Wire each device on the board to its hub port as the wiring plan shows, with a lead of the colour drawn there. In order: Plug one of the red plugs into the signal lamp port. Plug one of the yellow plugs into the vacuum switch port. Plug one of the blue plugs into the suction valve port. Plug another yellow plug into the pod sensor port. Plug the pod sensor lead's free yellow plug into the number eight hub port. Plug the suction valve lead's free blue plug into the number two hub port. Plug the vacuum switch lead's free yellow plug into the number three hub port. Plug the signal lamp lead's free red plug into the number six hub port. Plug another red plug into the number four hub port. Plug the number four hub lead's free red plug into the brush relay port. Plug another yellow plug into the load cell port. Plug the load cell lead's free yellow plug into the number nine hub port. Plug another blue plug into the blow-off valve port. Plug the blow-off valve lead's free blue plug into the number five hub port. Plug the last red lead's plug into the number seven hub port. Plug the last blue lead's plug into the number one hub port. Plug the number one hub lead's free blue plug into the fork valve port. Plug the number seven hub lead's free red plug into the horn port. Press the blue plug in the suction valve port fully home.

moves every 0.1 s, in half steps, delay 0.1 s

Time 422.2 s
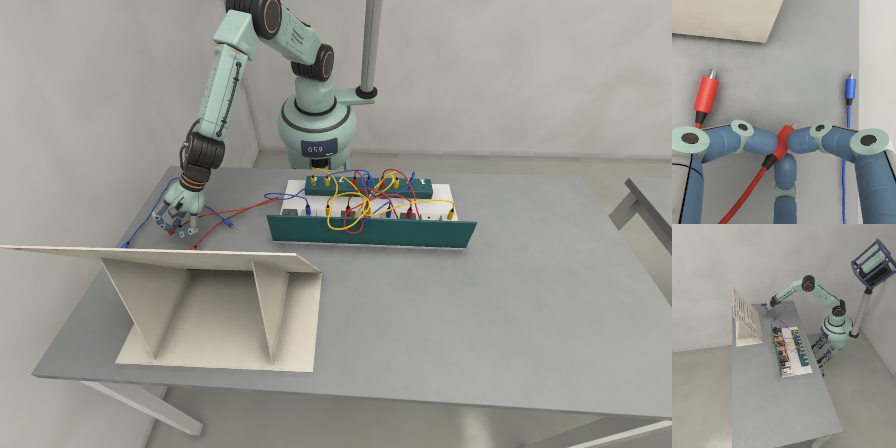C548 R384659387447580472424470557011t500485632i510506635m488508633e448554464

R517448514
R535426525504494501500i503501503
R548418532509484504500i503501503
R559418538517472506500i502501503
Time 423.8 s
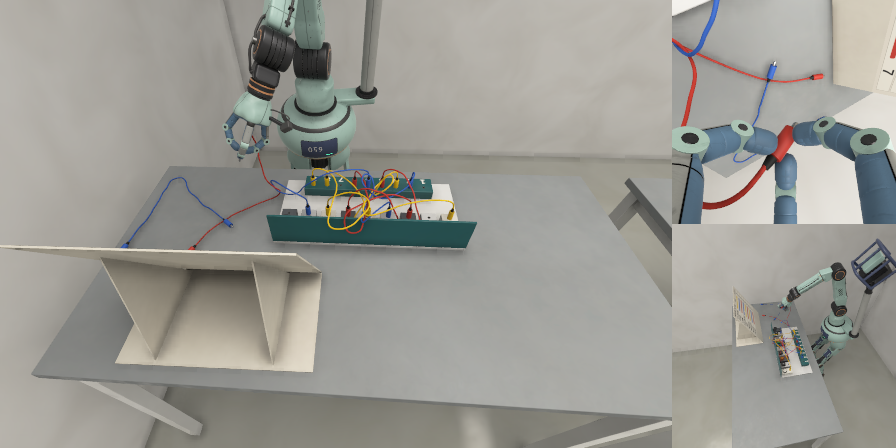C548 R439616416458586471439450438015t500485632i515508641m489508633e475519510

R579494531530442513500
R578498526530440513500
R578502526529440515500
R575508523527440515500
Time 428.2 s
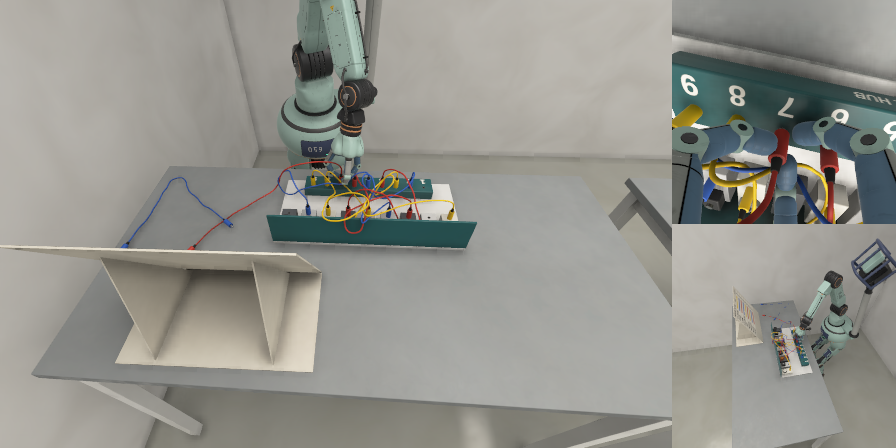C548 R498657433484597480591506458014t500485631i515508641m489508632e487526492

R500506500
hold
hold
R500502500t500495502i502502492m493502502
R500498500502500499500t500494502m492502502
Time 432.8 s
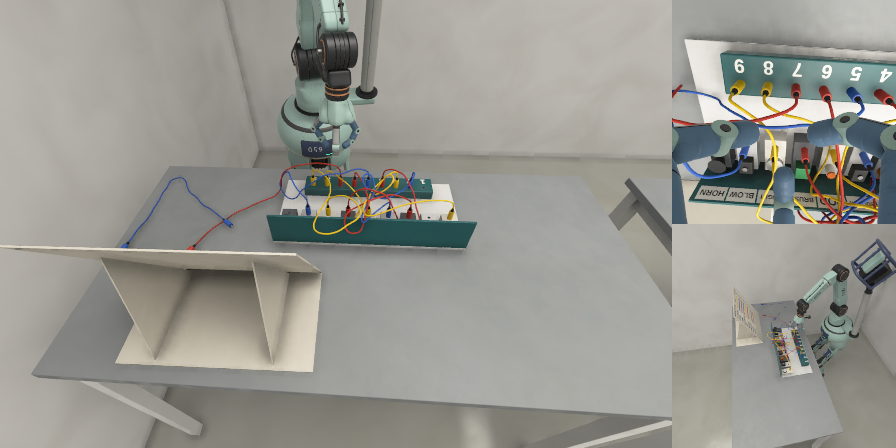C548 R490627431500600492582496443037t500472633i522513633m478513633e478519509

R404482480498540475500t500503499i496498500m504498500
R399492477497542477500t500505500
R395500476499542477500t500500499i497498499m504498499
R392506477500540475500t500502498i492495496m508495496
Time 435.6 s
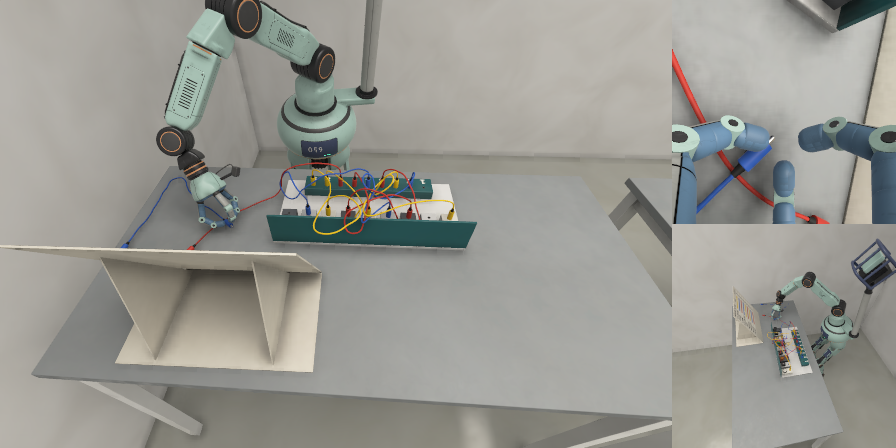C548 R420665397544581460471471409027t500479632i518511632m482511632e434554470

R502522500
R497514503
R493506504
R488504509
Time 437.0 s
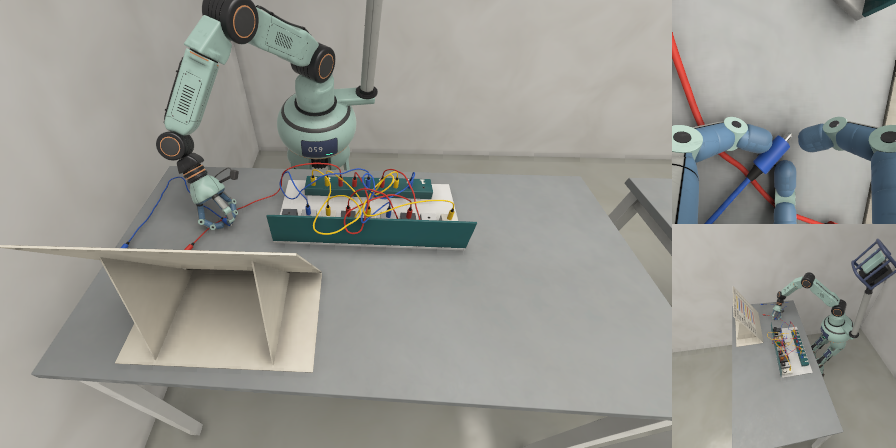C548 R417669400544581461471471409025t500481632i518511632m482512632e431557470

R498506501t500490503m495500501
R498502501t500490502
R500500502t500491502i501501500m495501500
R499500504
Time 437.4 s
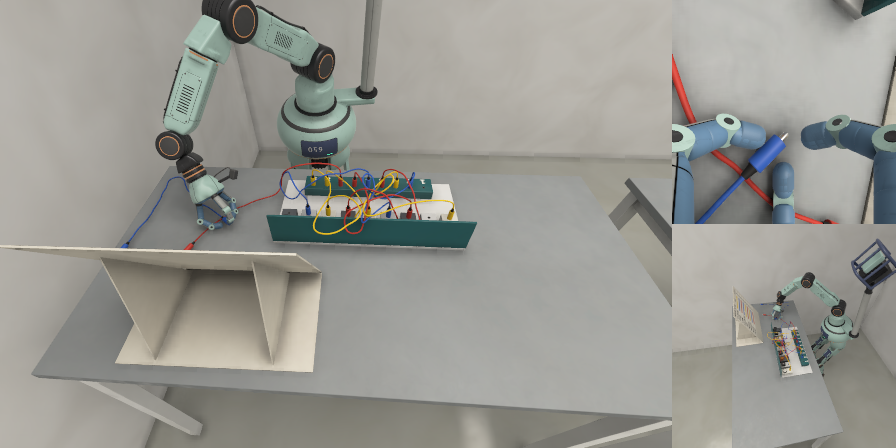C548 R416668400544581461472471409033t500474633i520512633m479511633e431557470

R492502508
R487504511t500498502m501500500
Rt500499501m502500500
R497508505t500503499i498498499m503500499
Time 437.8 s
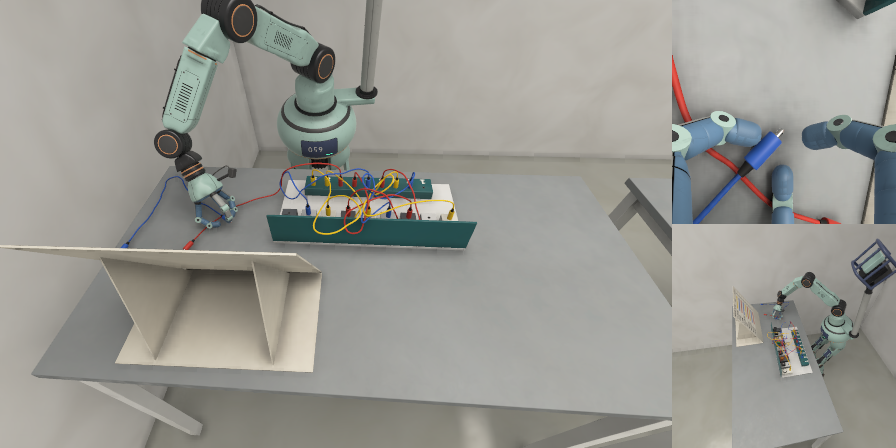C548 R415668402544581461472471409036t500472633i521512633m477512633e430557471

R498512501t500506497i495497497m505498497
R498516500t500507497i493495496m507496496
Rm505497498
Rt500502501i498499500m502499500
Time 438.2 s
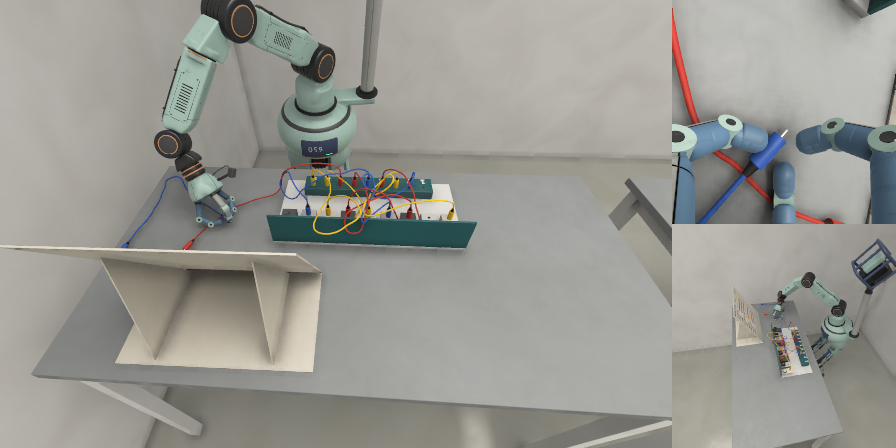C548 R415669402544581461471472408022t500479630i515508629m484509629e430557471

Rm499500501
Rt500500502i501501502m499501502
hold
R499504498i501501501
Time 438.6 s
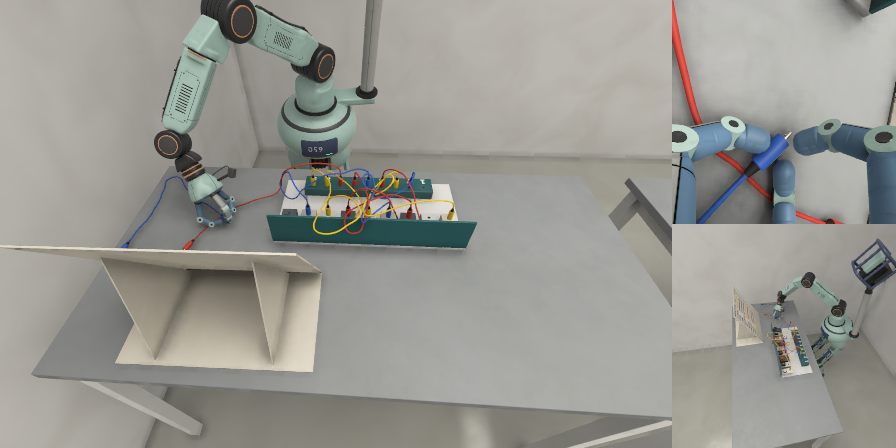C548 R415669402544581462471472408022t500479631i515509631m484510631e430557471

R499496498t500500501i502501501m498501501
R499490496t500499501i503502501m498501501
R500486500i503502501
R498490510501504504500i502501501m499500501
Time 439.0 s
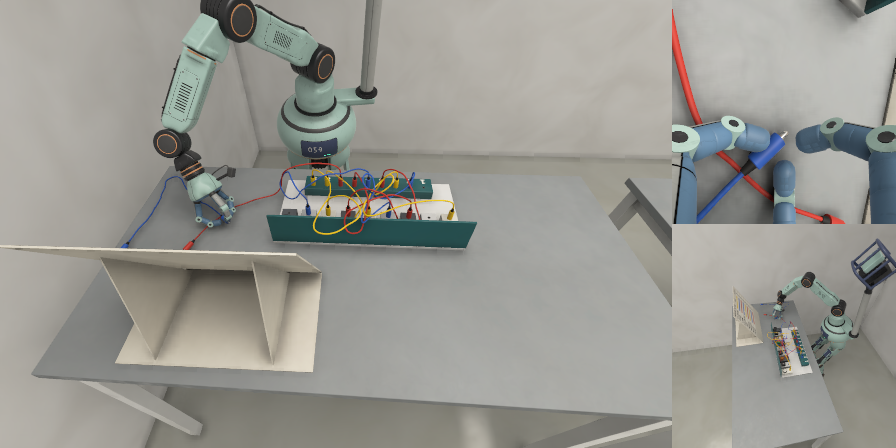C548 R415667402544581461472471409025t500479632i517510632m482511632e430557471

R494496519504508507500
R494504515505506505500
R499512506
R500516500
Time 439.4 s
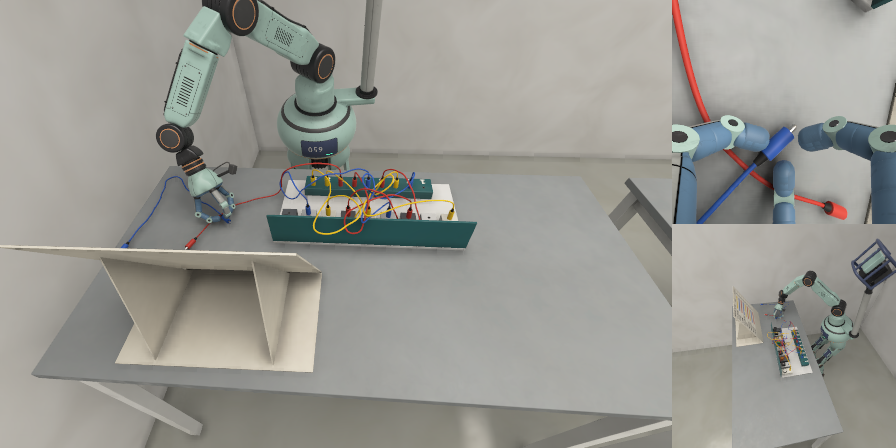C548 R414667405539583461469472409027t500478632i518511632m482511633e432554473

R500516500
hold
R502510500t500500501
R502510499500500500500
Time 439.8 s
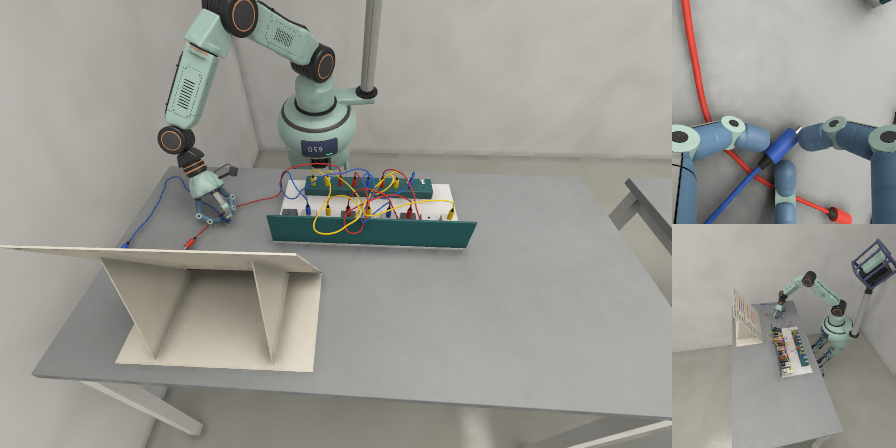C548 R413669405539584461469472409026t500479632i518511632m483511632e431554472

Rm498499501
hold
Rt500504501i496498500m502496501
Rt500505501m503497501
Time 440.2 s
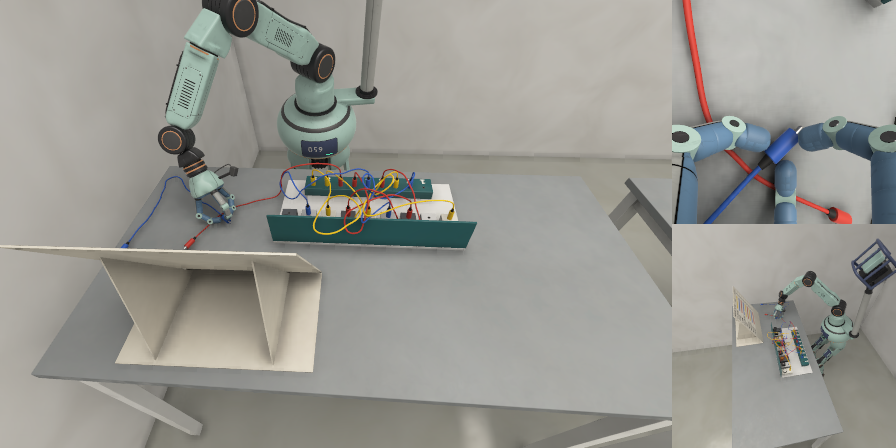C548 R414669405538584462469472409025t500480632i518510633m483512632e432554472

Ri496498500m503496500
Rt500504500i496497500m504496500
R502508499t500504500i496497500m504496500
R502508499500500498500t500504500i500499500m504496500
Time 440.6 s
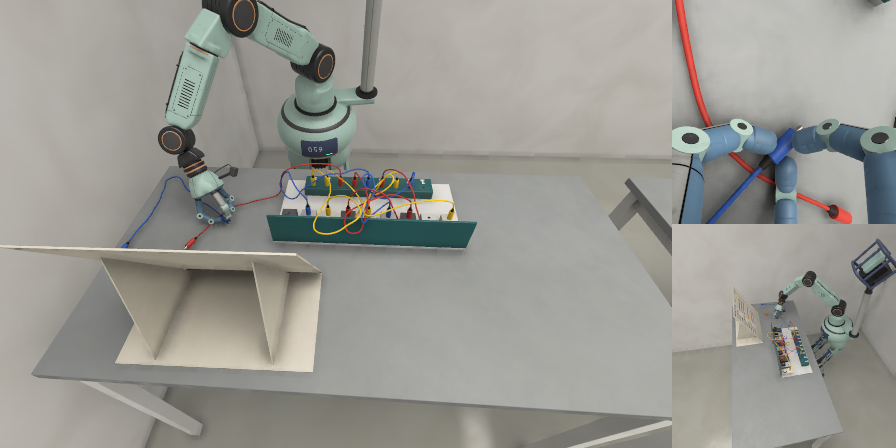C548 R413669405538584461469472409016t500485633i514508633m487510633e432554472

Rt500499500m504496500
Rt500502498i496498498m503496497
Rt500504497i494497497m504495496
hold
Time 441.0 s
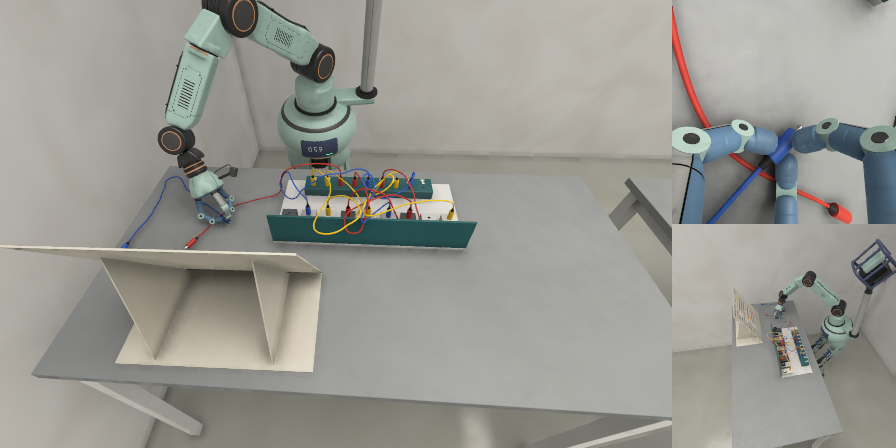C548 R413669405538584461469472409014t500486633i514507632m489509633e431554472

R502502500i494497498
R502494500t500505497i494497498m505495496
R502480500
R500468500t500506497i495498498m507494495
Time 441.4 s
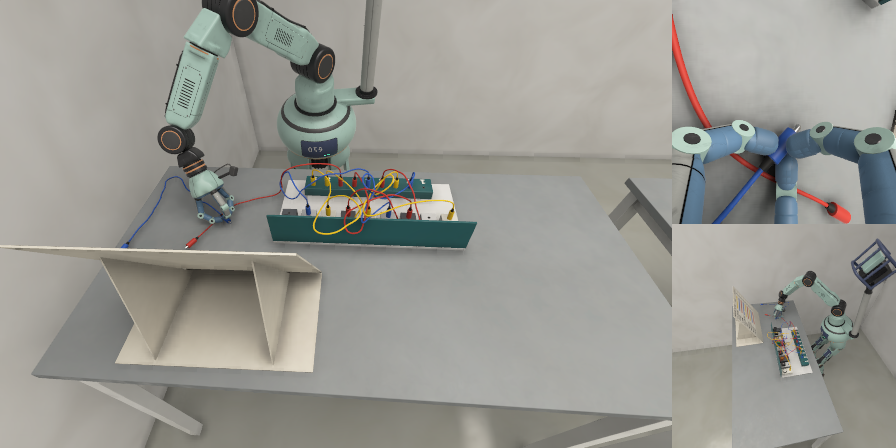C548 R414668405539584461469472409010t500486633i509505630m489509633e432554472

R500458500i497498498m506494495
R500454500
R500468500i498499499
hold
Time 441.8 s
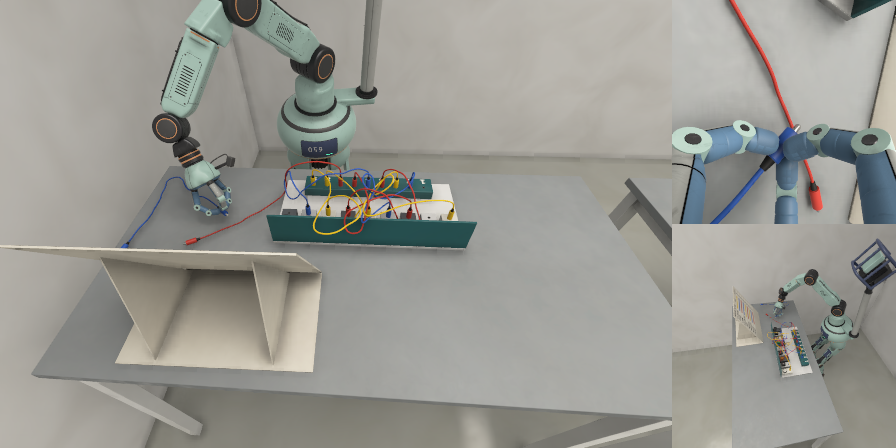C548 R414659405539584461469472409008t500487633i507504629m489509633e434549475

hold
hold
Ri505503504
Ri503502504
Ri502501503
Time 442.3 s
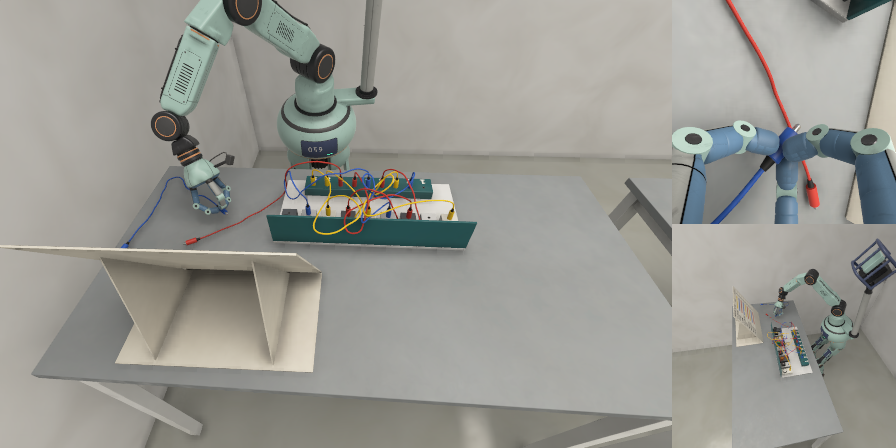C548 R414659405539584461469473409008t500487633i507504629m489509633e434549475

Ri499499502
Ri497498501
hold
hold
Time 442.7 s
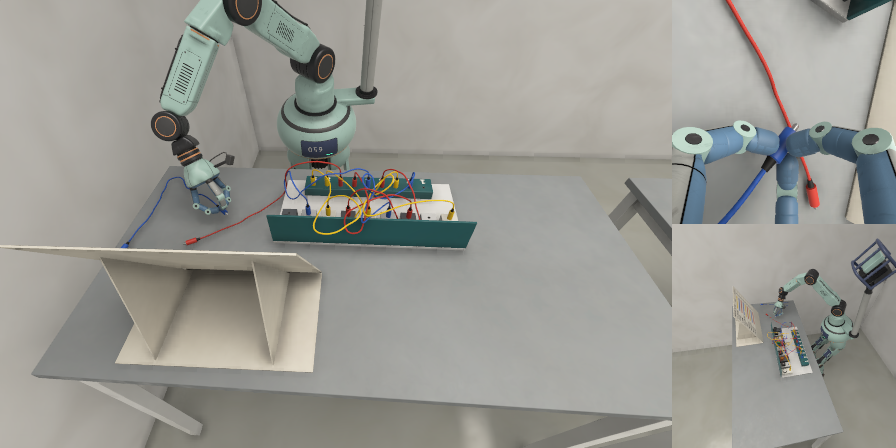C548 R414659405539584461469473409010t500487633i509505633m489510633e434549475

hold
hold
hold
hold
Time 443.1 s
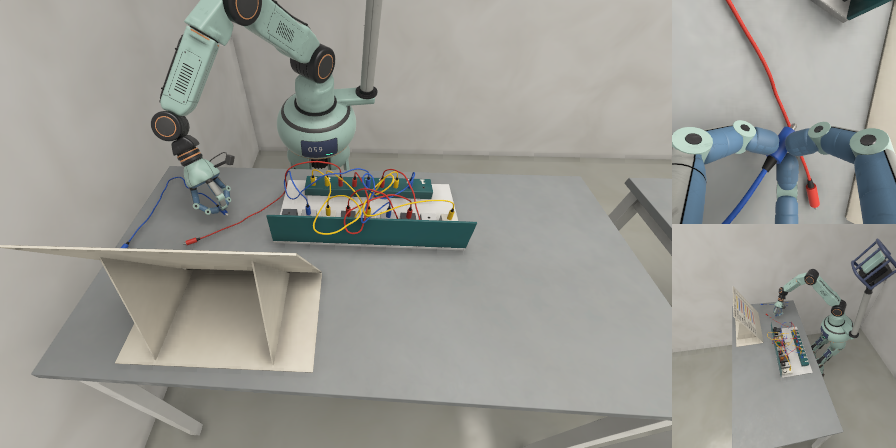C548 R414659405539584461469473409010t500487633i509505633m489510633e434549475

hold
hold
hold
hold
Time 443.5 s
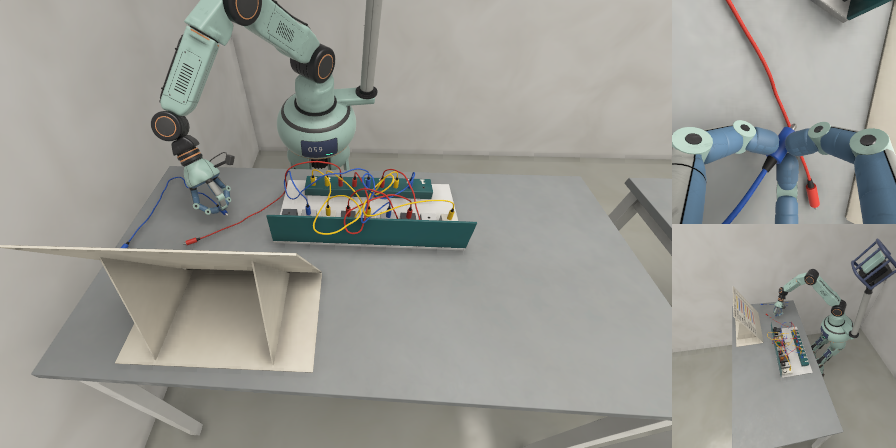C548 R414659405539584461469473409010t500487633i509505633m489509633e434549475

hold
hold
hold
hold
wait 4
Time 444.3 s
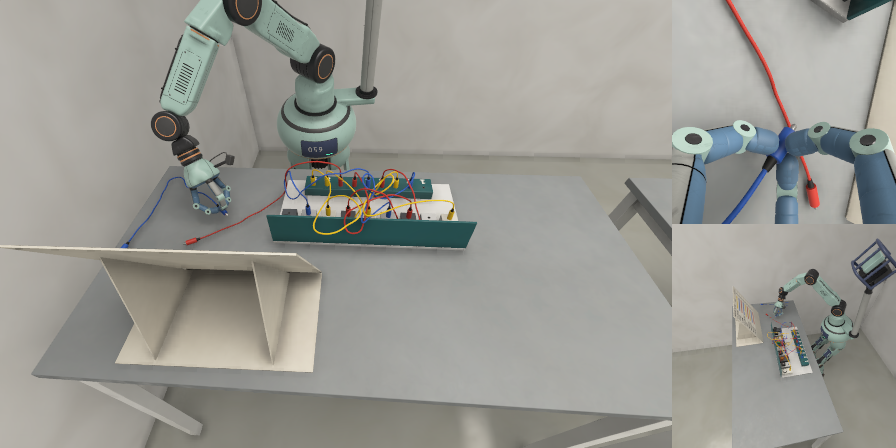C548 R414659405539584461469473409009t500487633i509505633m489509633e434549475

hold
hold
hold
hold
R505478515i502502503
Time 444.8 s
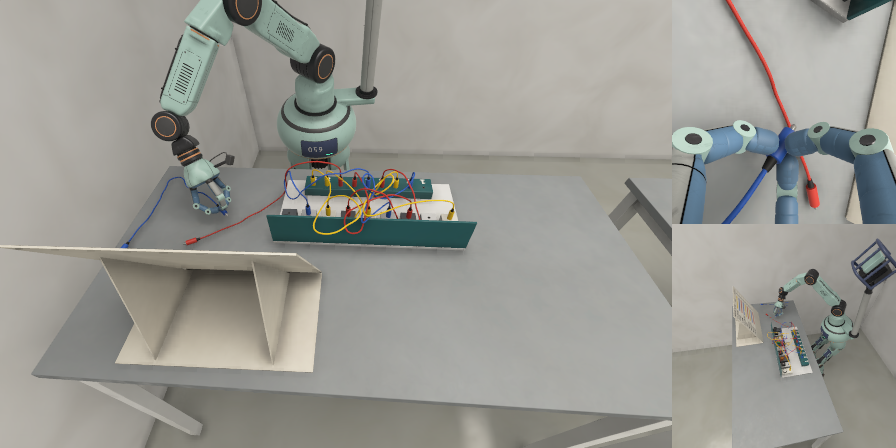C548 R414659405539584461469473409009t500487633i509505633m489509633e434549475

R510454535
R520440556502498500500i503502503
R533436571505494497500i502502503
R551438580512486494500i502501503
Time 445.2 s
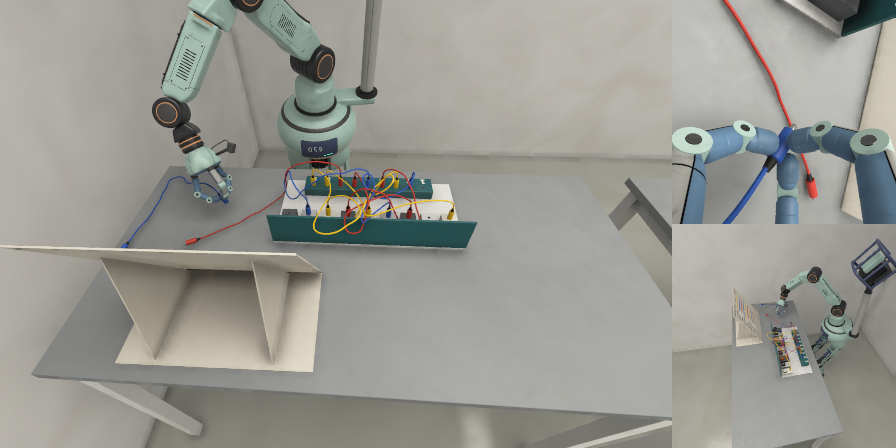C548 R416651412539584462469473409011t500487633i511506636m490510633e438541481

R567444585520480494500
R580452582526474496500
R590460574530472497500
R600466566531470499500
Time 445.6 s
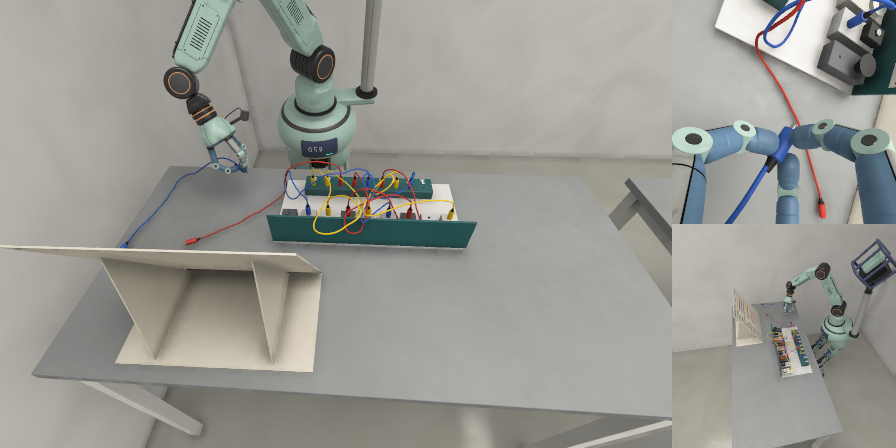C548 R432638432546587481483487402012t500487633i513508639m490510632e452528493

R606472557532470503500
R616478549533470510500
R618482542532472513500
R622484532529472517500
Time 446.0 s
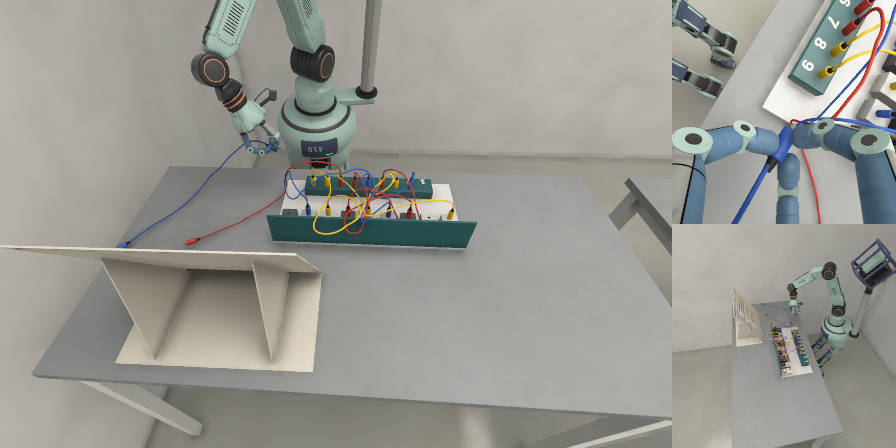C548 R452633444544590506502506400012t500487633i513508639m490510633e462524498

R624488524524474522500
R626492515519476525500
R625494508516478528500
R627496503512478529500
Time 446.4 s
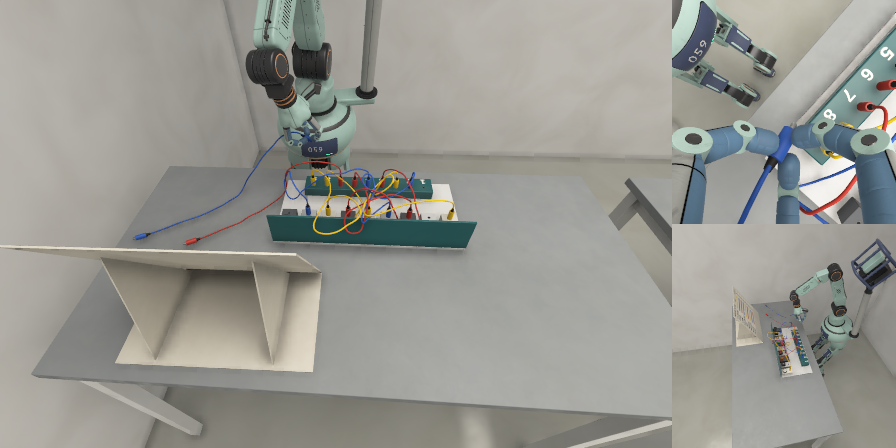C548 R478630451525592530518526405012t500487633i513508639m490510633e473521501

R630500497507478530500
R628502488501482531500
R627504482495484532500
R629508476488484532500
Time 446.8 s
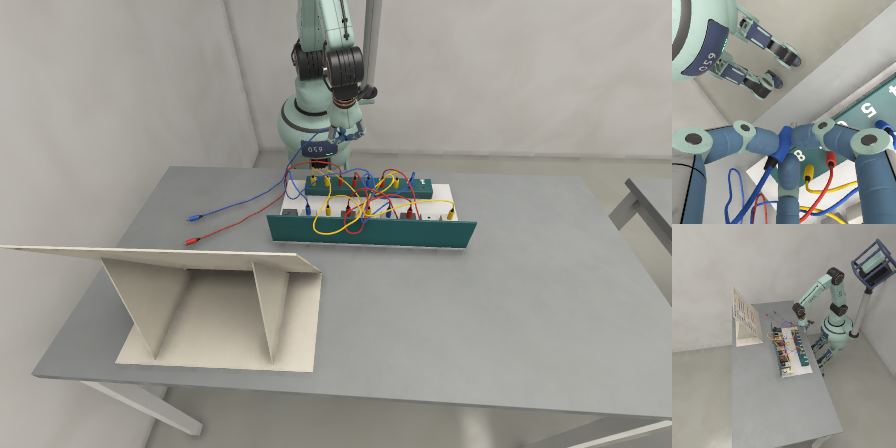C548 R504630450497593537524536410013t500487633i513508639m490510633e483524496

R628512472485484531500
R623516465482486527500
R621520458478488524500
R616526453476488523500
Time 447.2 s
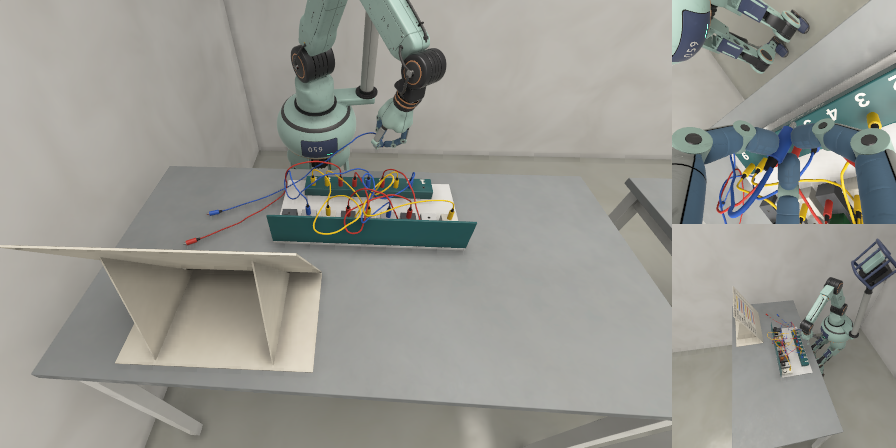C548 R530632444471592525527533409013t500487633i513508639m490510633e501533488

R609536447475490519500
R592548447483494510500
R569556452
R541560464
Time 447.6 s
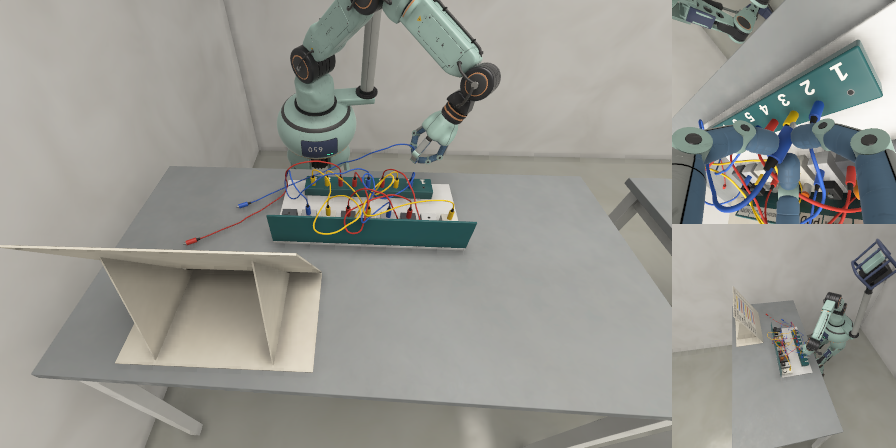C548 R553639433456590509529523407013t500487633i513508639m490510633e521548481

R521554480
R506532493
R500512498
hold
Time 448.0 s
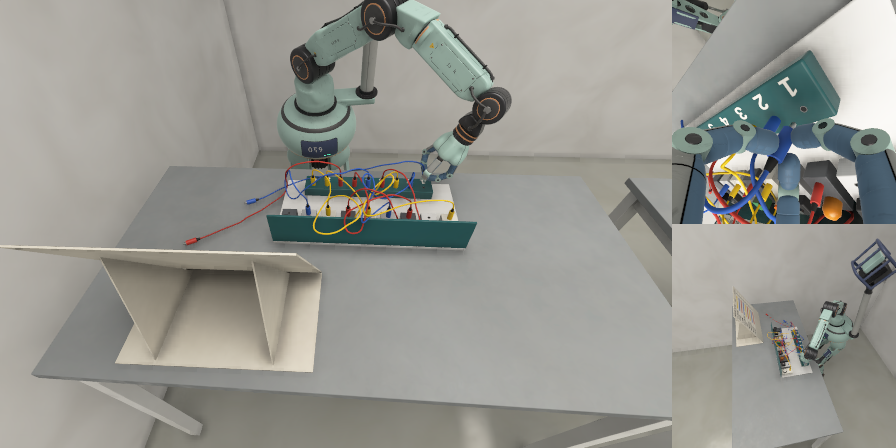C548 R559649428456590508529522407013t500487633i513508639m490510633e527559476

hold
R500506500492502500500
R498514501483502502500
R497516503481504504500
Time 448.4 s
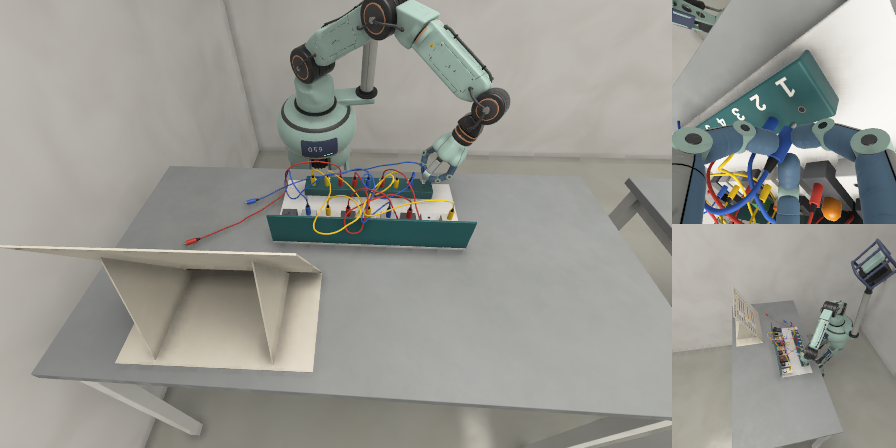C548 R559650428457590506529520406013t500487633i513508639m490510633e527558476

R499516504483504502500
R500514502489502502500
R500514500
R500512500
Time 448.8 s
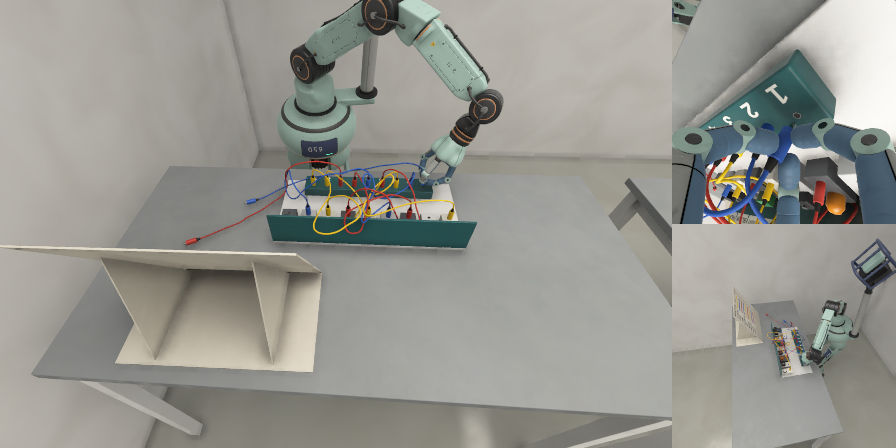C548 R559654428455589496526509404013t500487633i513508639m490510633e528557478

R502510500500500498500
R506506499499500494500
R507504497498500489500i500501502
R509502498497500485500
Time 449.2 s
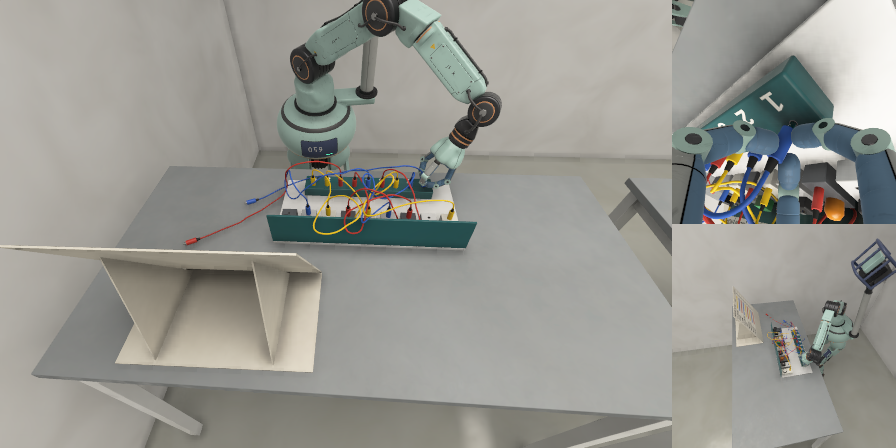C548 R560655428458590496526508404013t500487633i513508639m490510633e527556478

R506502499496500481500i501501502
R504502499497500479500
R500500498497500479500
hold
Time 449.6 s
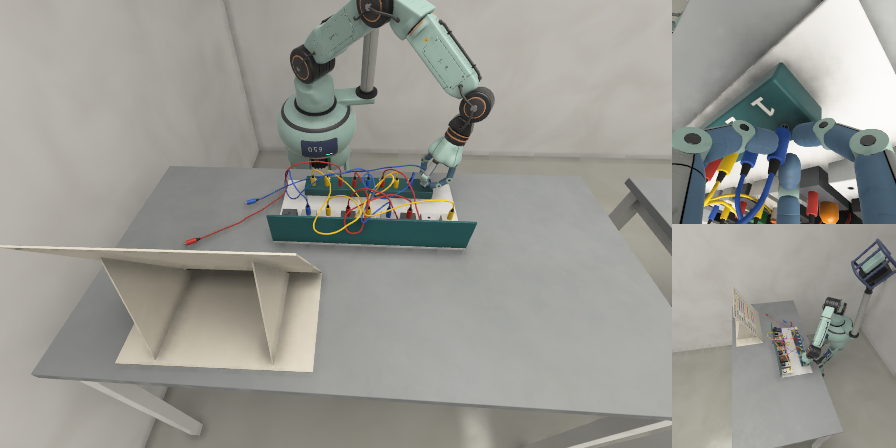C548 R561656428469595494527503404014t500486633i514509641m491511632e524552479

R500500498499500496500
hold
hold
R502502500496500501500
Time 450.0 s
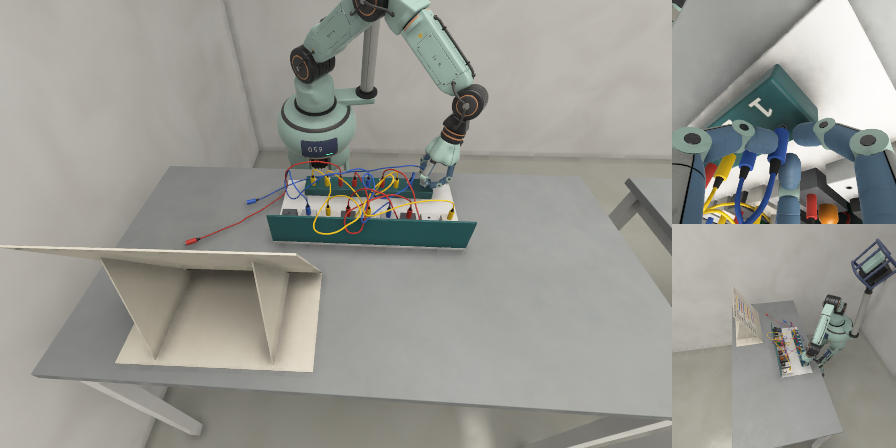C548 R561656428474596493527500404014t500486633i514509641m491511632e522549480

R502504500491500502500
R502508499491500502500
R500510498
R500510498
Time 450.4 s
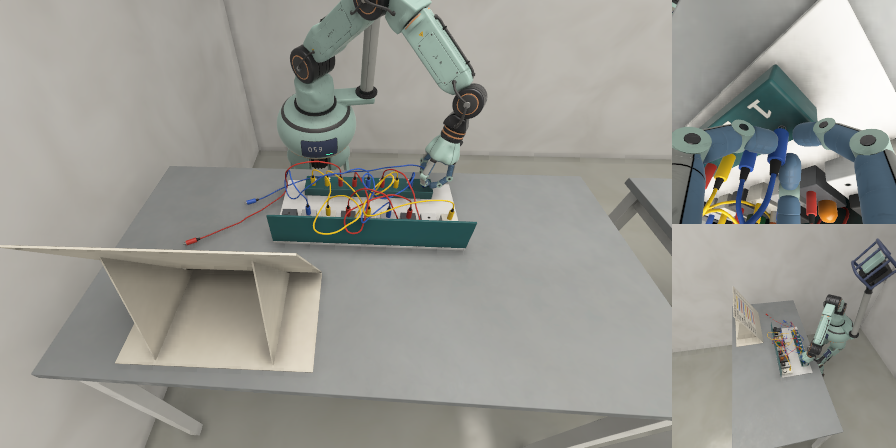C548 R561656428473596489527496404014t500486633i514509641m491511632e522549481

R500510498
hold
hold
hold
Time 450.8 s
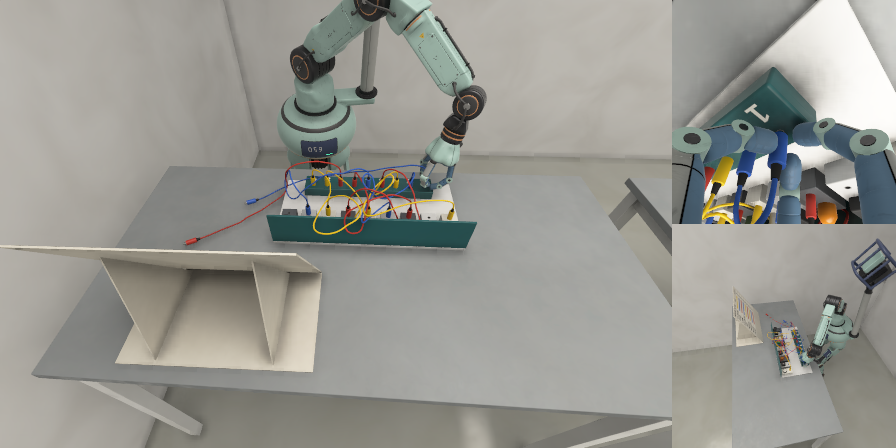C548 R561657428473596488527496404014t500486633i514509641m492511631e523550481

hold
R498502500500500498500t500504498m502496498
R498498500503500497500t500501500m500499500
R498488500506500491500t500498500i502501500m498501500
R496478499509502486500t500496500i504502500m496502500
